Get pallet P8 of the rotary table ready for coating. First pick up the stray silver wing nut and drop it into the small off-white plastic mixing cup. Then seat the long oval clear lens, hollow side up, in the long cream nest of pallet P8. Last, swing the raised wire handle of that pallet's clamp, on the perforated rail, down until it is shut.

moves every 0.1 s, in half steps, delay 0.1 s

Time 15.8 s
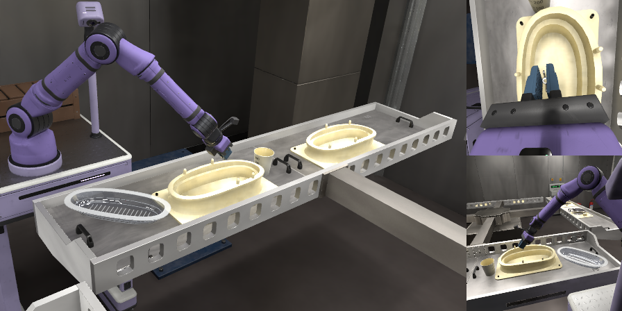C527 R515695648545577546571500430011e411593623

R574502581498512501500
R573508579499516498500
R572514575498520501500
R571518573498524501500
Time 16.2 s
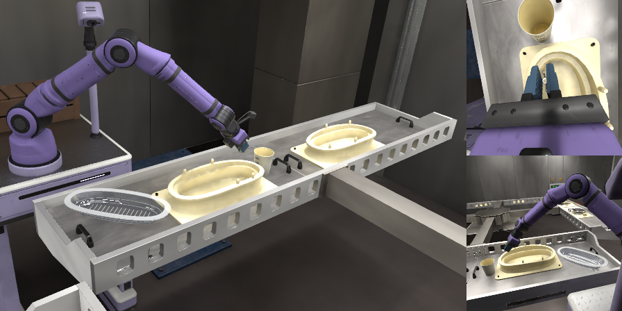C527 R531697665548578541564501423011e421602640

R569518572498526501500
R562518562498524501500
R547514550497518499500
R530510533497512499500
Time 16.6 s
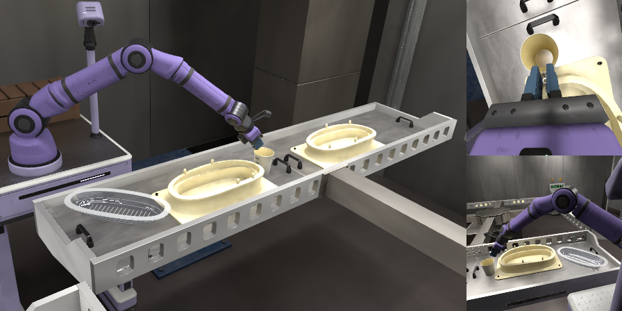C527 R546701680553579531550501414011e428614659

R514502514
hold
R497496499
hold
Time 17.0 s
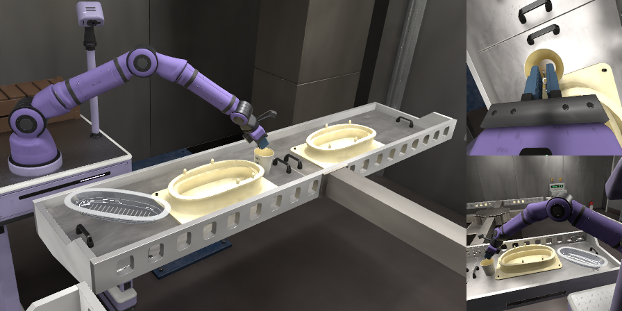C527 R549702683554579529547500412011e429616662

hold
R497498499
hold
R497498497
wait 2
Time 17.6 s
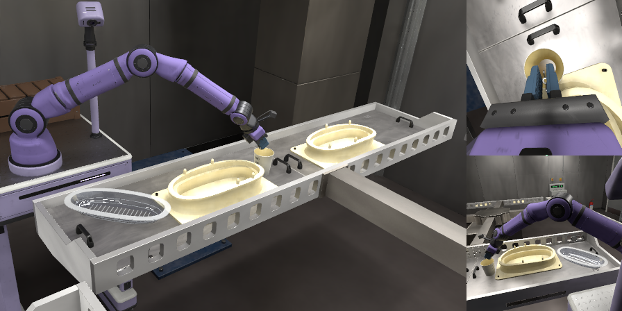C527 R549702683554579529547500412011e429616662

hold
R503512507
R509528513
R509534513
R507532508
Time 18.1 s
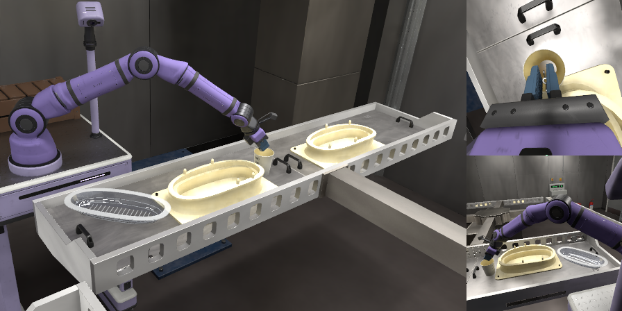C527 R551707684554579529547500412011e431621663

R507530506
R507526506502502499514
R503514503
hold
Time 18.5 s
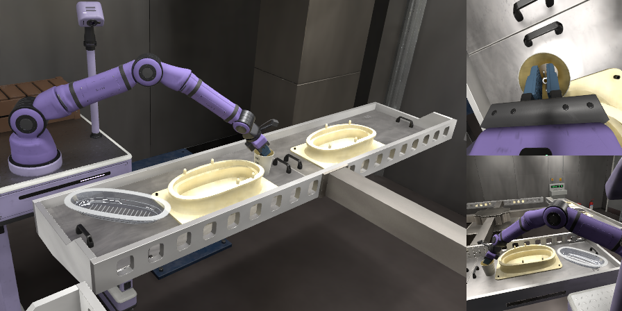C527 R553714686554579529546501411025e433626664

hold
R496496501
hold
hold
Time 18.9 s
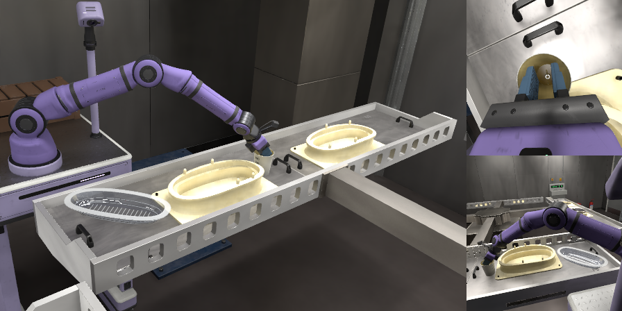C527 R553713686554579529546500411025e433626664

hold
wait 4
R497496503
hold
hold
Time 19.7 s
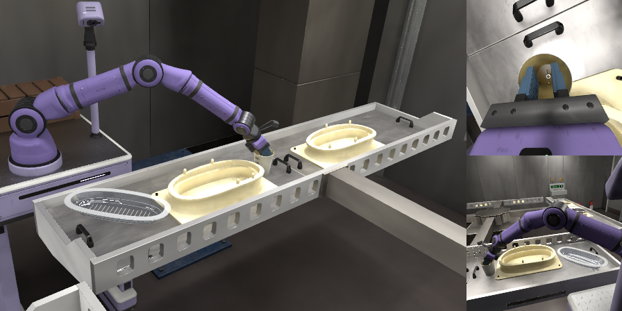C527 R553713686554579529546500411025e433626664

hold
R492476497
R484456493
R479438491
R476434488
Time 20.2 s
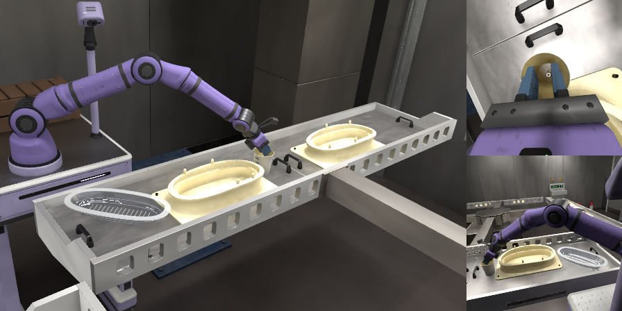C527 R551707685554579529546500411025e430619663

R468428478498498501500
R457432465497496499500
R442448450494484496500
R430472441492472495500
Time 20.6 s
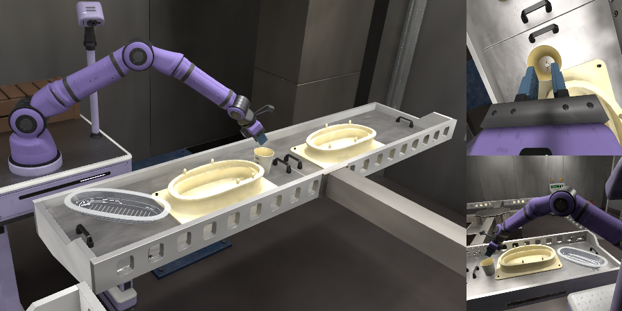C527 R543693679555579529549498413025e422604657

R425486434490468491500
R424492437490466491500
R425494434488464492500
R426494436488462492500
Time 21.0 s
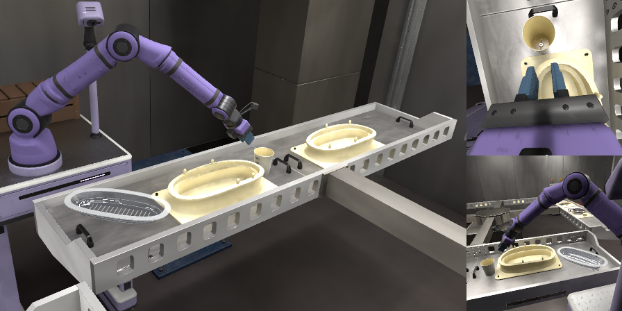C527 R528690665552578536568488428025e413593637

R426496436488464492500
R426496436488464492500
R426496436490464491500
R428498436491464488500
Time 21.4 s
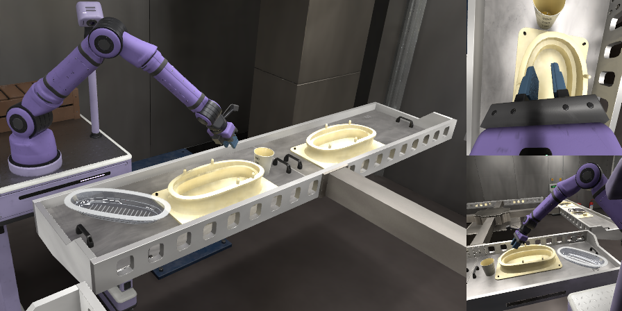C527 R512689651546578542584477450025e404587620

R427498434491464488500
R426498436489464489500e453488428
R426498436491464488500e451490433
R425498434491464488500e450492438
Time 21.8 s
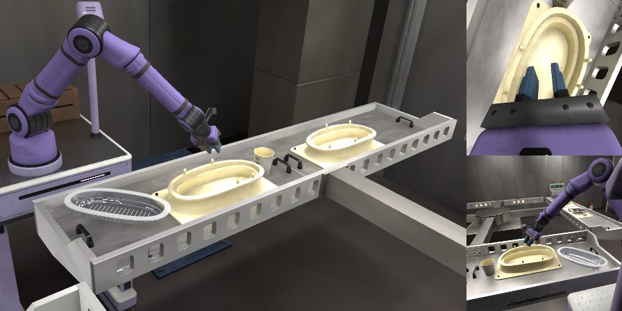C527 R496689637541577548591466477025e393584605

R426498436493466488500e450494442
R428500436493466488500e451496444
R428500436492466486500e449498447
R428498436494464485500e449498451
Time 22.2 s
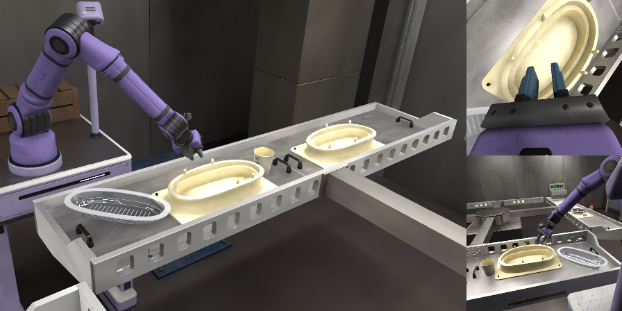C527 R480689622536577553590456503025e381582593

R426500436494464485500e450500453
R428502436494466485500
R428504436496466484500
R429506438496466484500
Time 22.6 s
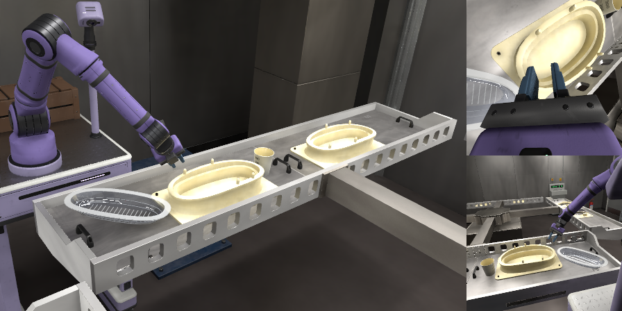C527 R464690608531575558580446528025e369582583

R427508438496466484500
R429510438496466484506
R428514436498466484500
R429518438498466484509
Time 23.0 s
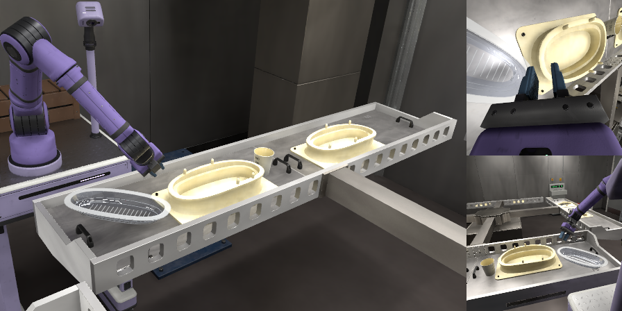C527 R448692594524574563562438548031e358585574

R429522438497466482500
R429524438499468481505
R429526438499468481500
R429526438500468483504
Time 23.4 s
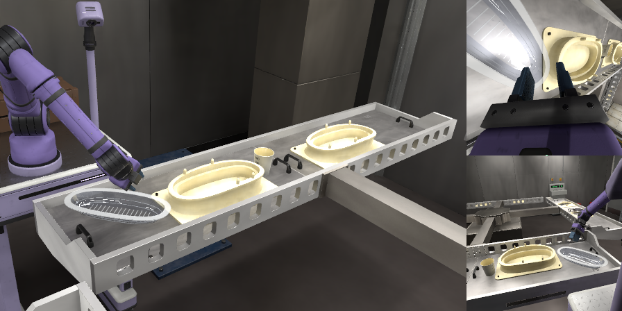C527 R432697579518571568538431562041e348590564

R433524442500468483500
R437522447500472483500
R455516462500480489500
R472510477500486494500
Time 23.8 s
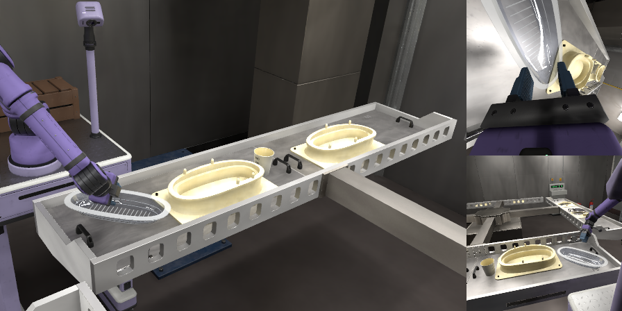C527 R417703567512569571515428568045e340596557

R487504490
R496500500
hold
hold
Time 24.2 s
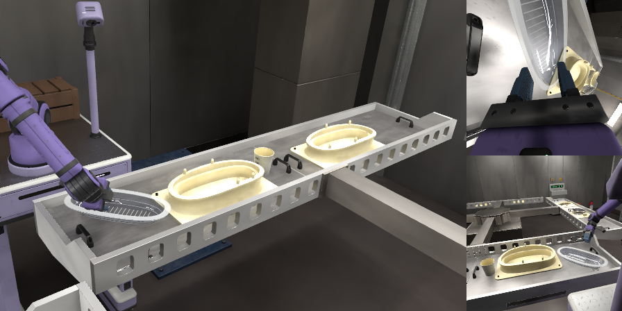C527 R415704564511569571510428568045e339597556

hold
R501498502
hold
R503498503
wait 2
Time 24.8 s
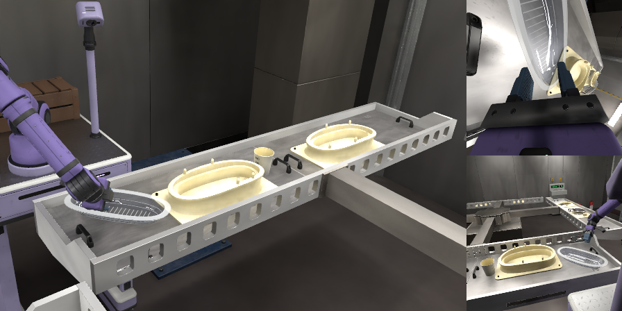C527 R415704564510569571510428568045e339597556

hold
R502516506e499516487
R506536510
R509556513
R510566515
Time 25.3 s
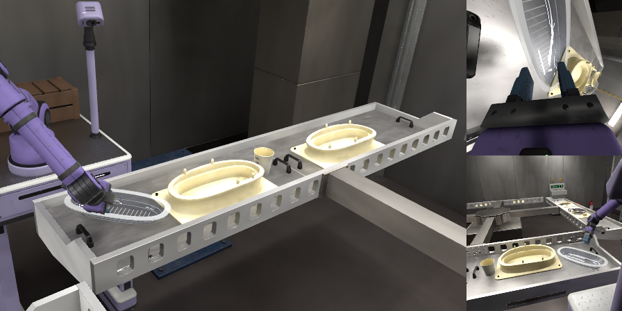C527 R416710565510569571510428568045e341603552

R509560518
R507546523
R506534526
R504530526
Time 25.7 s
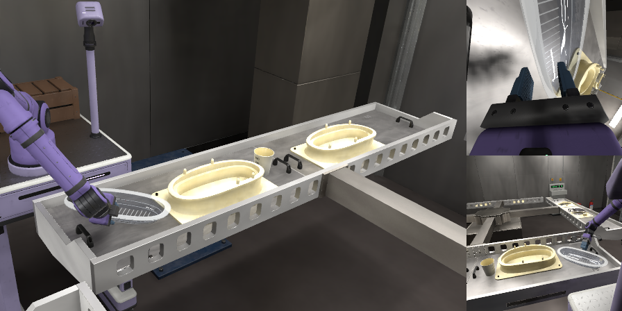C527 R418722570510569572510428568045e345610548

R502526527
R503518525
R501508515
R500502506
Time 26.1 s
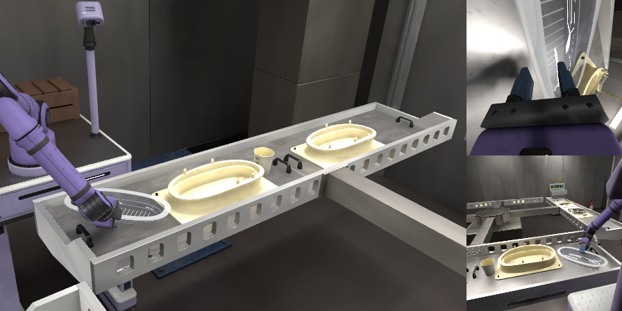C527 R419728575510569572510428568045e348612547

hold
R499498503499502498460
R499498503499502498460
R498498501500500500461
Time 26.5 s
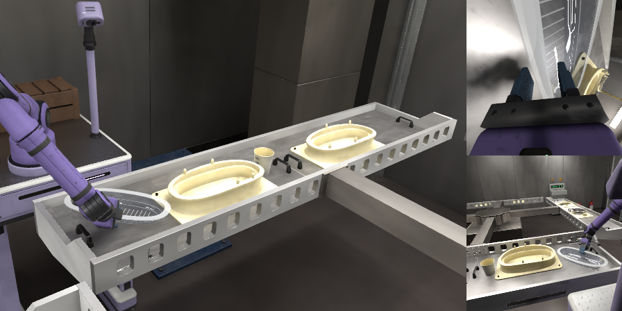C527 R419728575512569571511428568028e347612547

R501498502
hold
hold
hold
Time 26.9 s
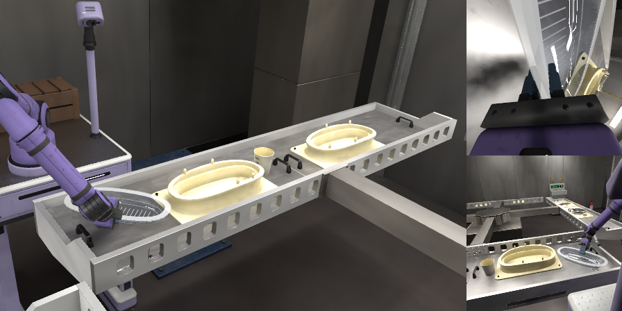C527 R419728575511570571510428569017e347612547

hold
hold
R498496501
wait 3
R499478503
R499456503
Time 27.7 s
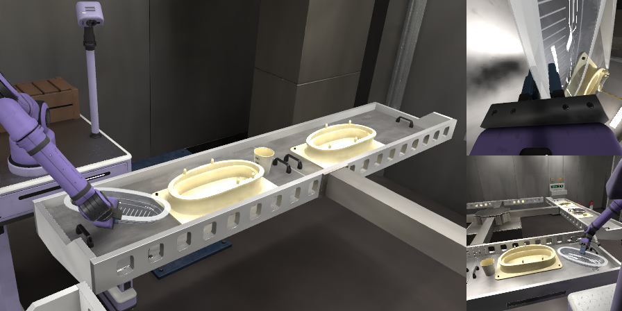C527 R419727575511570571511428569017e347611548

R499434503
R501416502
R501402504500502500500
R505398509500506500500
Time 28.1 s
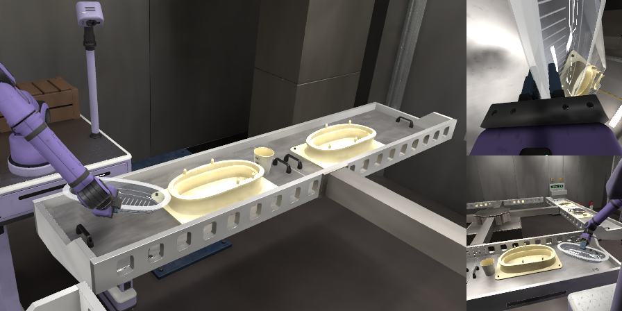C527 R419712575511570571511428569017e342598556

R514412520501518502500
R524432529499530503500
R530458533498534501500
R531476535498536501500
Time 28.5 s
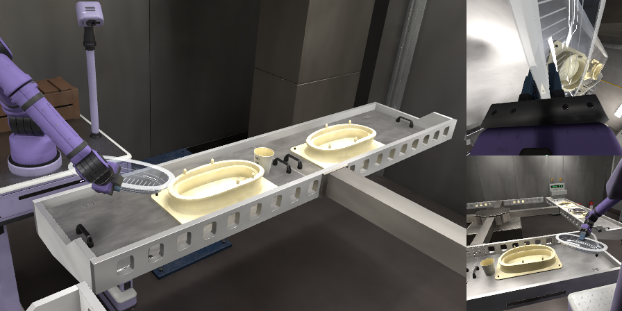C527 R423695579522571567523430567017e339586567

R530488533498536501500
R531492535498536501500
R531494535498536501500
R531494535496536501500
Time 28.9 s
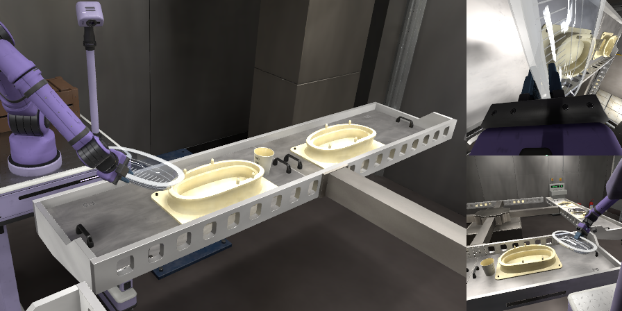C527 R430693586539573556542431559017e339581573

R532494537496534501500
R532494539498534501500
R532494539499536503500
R534494538499536503500
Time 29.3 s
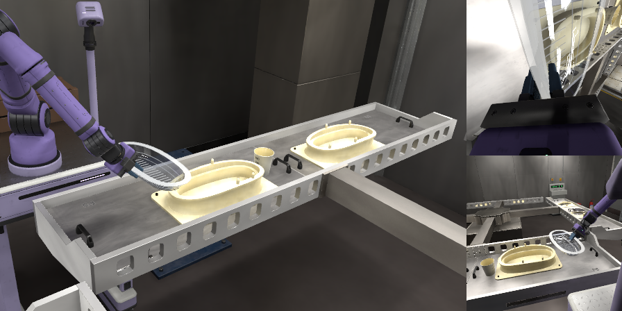C527 R438692594552575542559434547017e342577578

R537494541498534501500
R536494542498534501500
R537494541499536503500
R539492545499536503500
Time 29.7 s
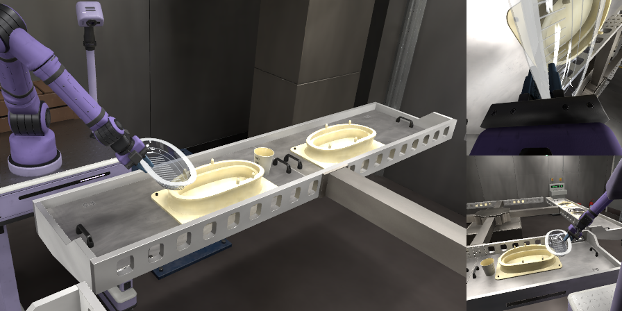C527 R446691603559577525571436529017e347576581

R541492544501534502500
R541492544501534502500
R543492545498536501500
R545492545498536501500
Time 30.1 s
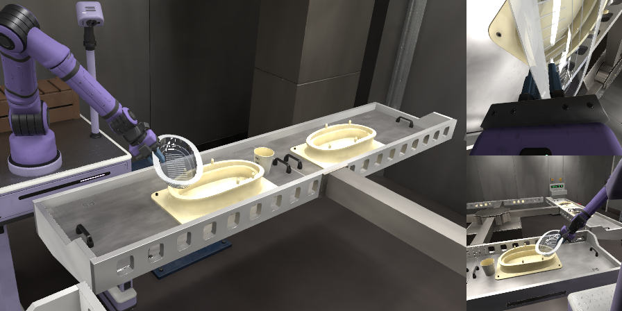C527 R455690612561579507578438508017e357577584

R547494544501534502500
R547494544501534502500
R549492543501536502500
R550490545501536502500e565516529
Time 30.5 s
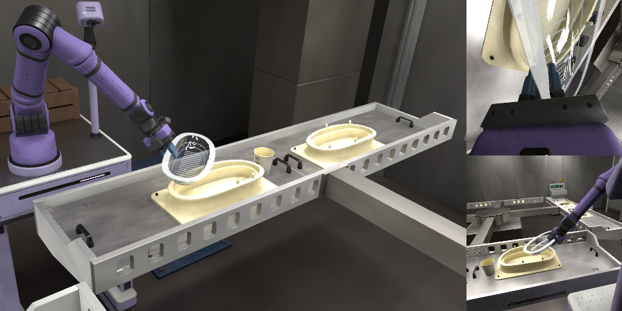C527 R466690621559580490579440486017e372578592

R550492545501534502500
R550492545501534502500
R552492546501534502500
R551494544500534500500
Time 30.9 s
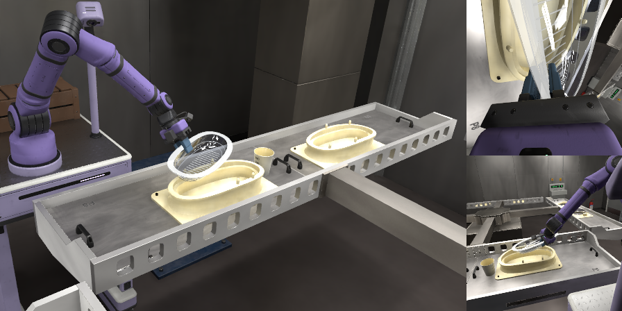C527 R478689631551582475574443464017e387583599

R548500541500534500500
R546506540501534502500e569540529
R542514535501532502500
R537518529502530499500
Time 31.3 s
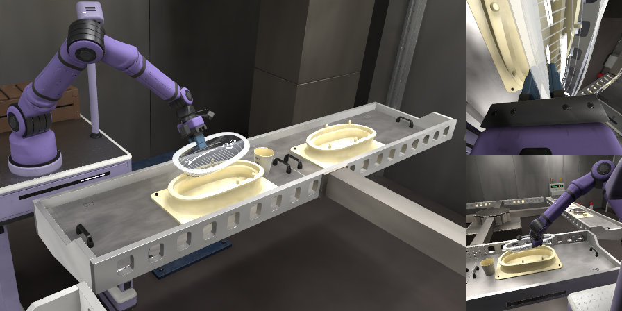C527 R489690640541583463562445445017e402591605

R528514523502522499500
R517508515500512500500
R507502506
R499498503499502498500
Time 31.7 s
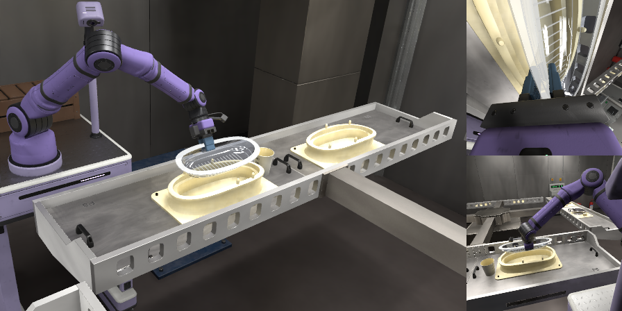C527 R494694644534584458554446435017e409596609

hold
hold
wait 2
R497496499
hold
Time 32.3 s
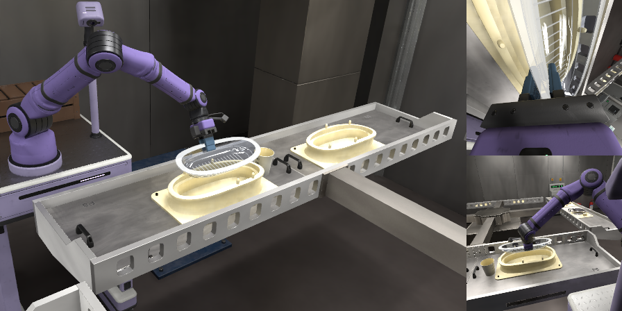C527 R494694644534584458553446435017e408596609

hold
hold
R497516499501502502500
R497536499502502506500
R497546499504502505500
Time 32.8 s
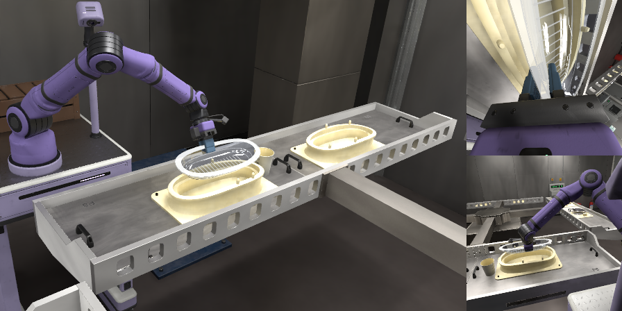C527 R494698643532585459554448434017e410598608

R498546501503502503500
R498544501501502502500
R498540501
R498534501
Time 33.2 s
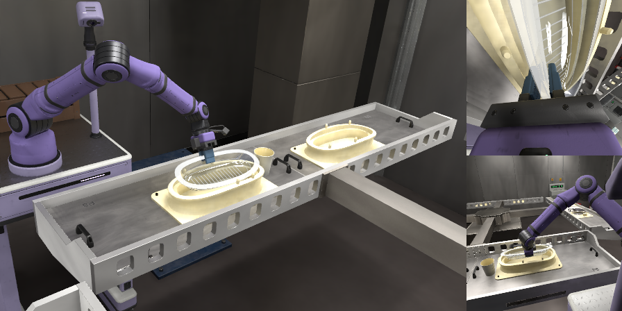C527 R494709643529587460554450432017e415604608

R497528499e514522492
R498522501e512520491
R498516501500500500500e507512497
R498508501e504506500
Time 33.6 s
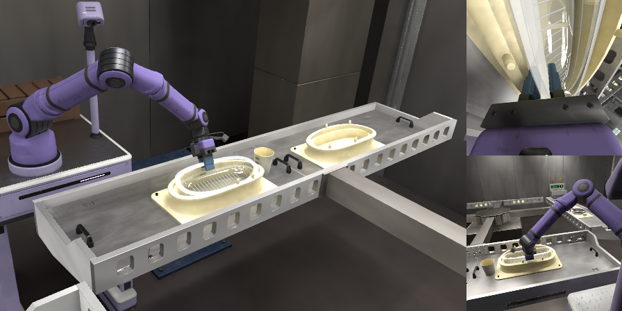C527 R494715643529587460554451432017e418608607

hold
hold
R501494497500500500510
R501490497
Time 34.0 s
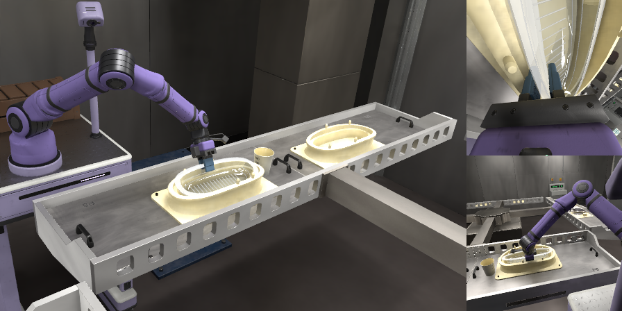C527 R495715643529587460555451432017e418609606

R496482501
R492474507
R490470513
R488468513
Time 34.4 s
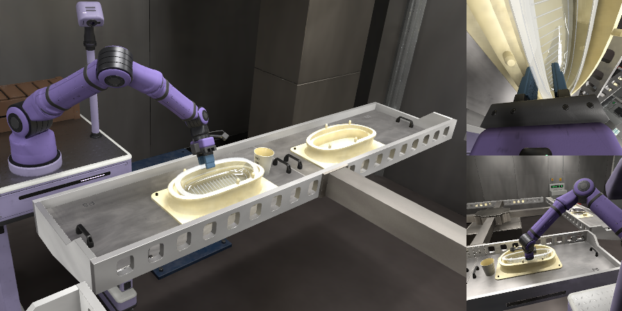C527 R493710644529587460555451432027e416606607

R489462511
R490454506
R484440491499500498500
R476432471497500497500
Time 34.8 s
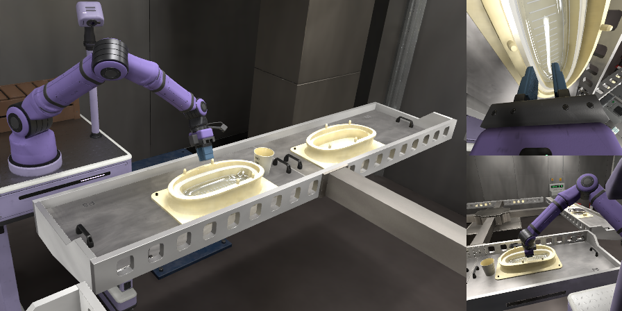C527 R491701644530587460554450432027e410599608

R461454442494500496500
R447484418493500494500e441460465
R442498406493500492500e440466461
R442500406491498493500
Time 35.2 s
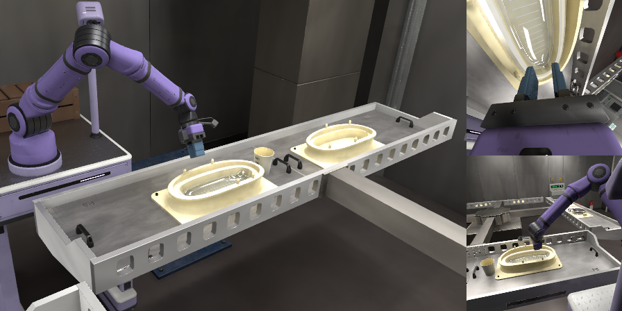C527 R481695628534583456552445435027e397589602

R442500406492498495500
R441500407492500495500
R443498408491500493500e443474475
R443498408493500492500e442478473
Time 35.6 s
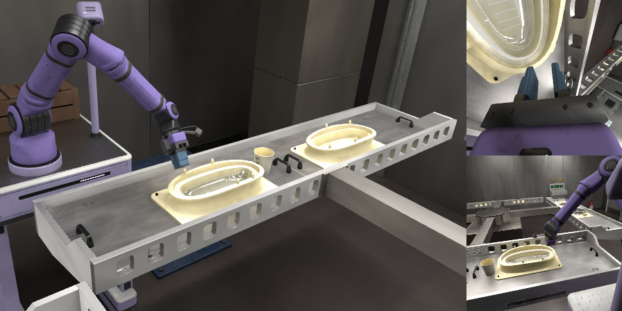C527 R469695607538578451550438439027e384582597

R442500406493500494500e444480477
R441500409492500495500e446482478
R441500409491500493500e448486477
R444498410493500492500e448490475
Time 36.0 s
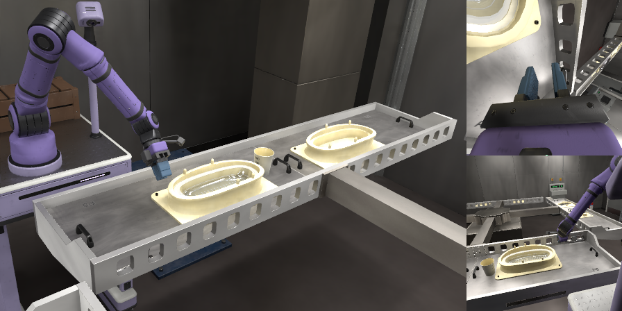C527 R456695586542573447546432443027e372578592

R443500408493500494500e448494471
R442500406491500493500
R444498410491500493500
R443498408491500493500
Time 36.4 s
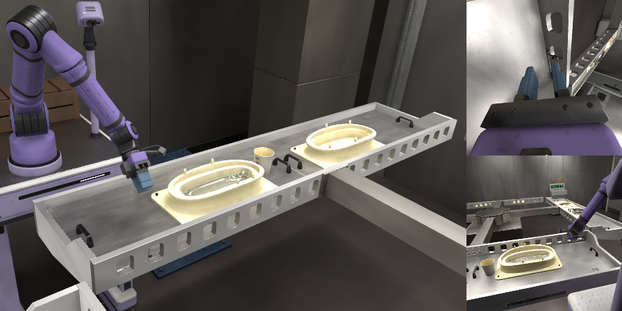C527 R443696565546568442543426448027e360577585

R443500408493498492500e441508458
R443500408493498492500e438512455
R443500408492500495500e438516457
R448504409492500495496
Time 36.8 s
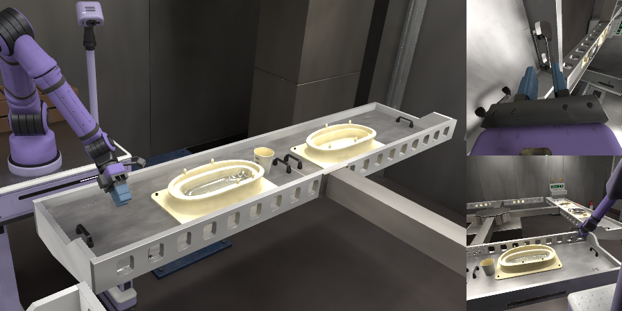C527 R431696545550562439539421453027e346579577

R468522412493500494500
R488544414495500493496
R512560431497500497500
R525564449
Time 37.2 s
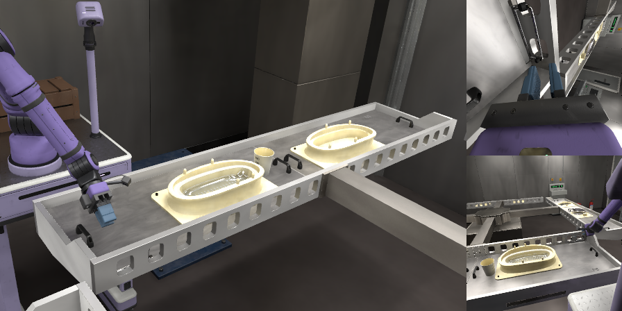C527 R427705526552558437537418455019e341591562

R528552468
R519534482
R508514493
R503502501500500500497
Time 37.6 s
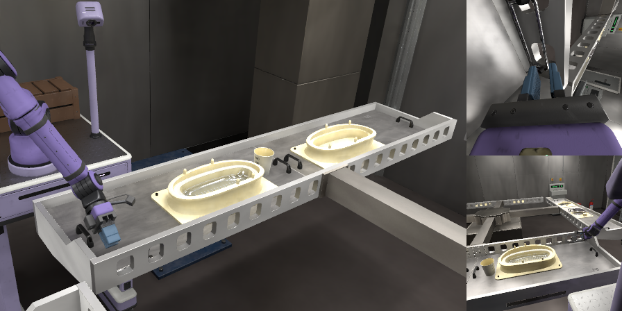C527 R431714520552557437537418456019e345600555

R501498504
hold
hold
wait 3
R501498504
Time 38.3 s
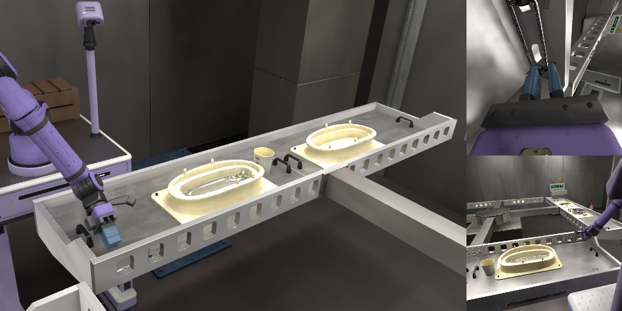C527 R432714520552558437537418456016e345600555

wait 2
R499498503
hold
R500498500
R508508486
R514516475
